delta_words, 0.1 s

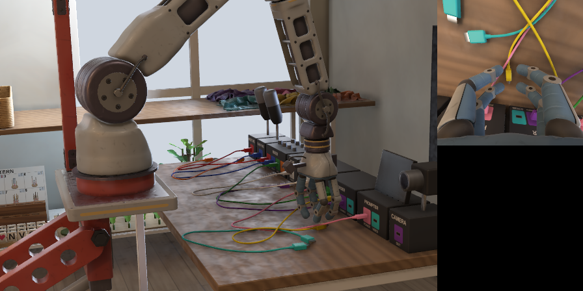R 215 487 1570, 0 100 1, -50 -1 87, 22, tips 18 -19 147, 18 19 147, -18 19 147, -18 -19 147. Base. Camera 527, -1 20 98, 100 3 0

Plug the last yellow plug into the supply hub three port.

R right 19 away 13 open 1i500501500m500500500r500499500 B500500500
